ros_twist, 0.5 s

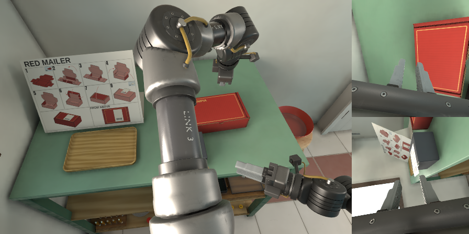R 373 190 126, 25 95 -21, 11 -24 -96, 38. L 702 282 174, 37 2 -93, -93 -6 -37, 23. Base. Camera 82 291 706, 60 18 -78, 24 -97 -4

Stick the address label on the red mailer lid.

right_twist: {linear: {x: -0.040, y: 0.167, z: -0.065}, angular: {x: 0.30, y: 0.40, z: -0.37}}
right_gripper: {position: 0.029}
left_twist: {linear: {x: 0.001, y: 0.002, z: 0.001}, angular: {x: 0.00, y: 0.00, z: 0.00}}
left_gripper: {position: 0.015}
cmd_vel: {linear: {x: 0.000, y: 0.000}, angular: {z: 0.000}}
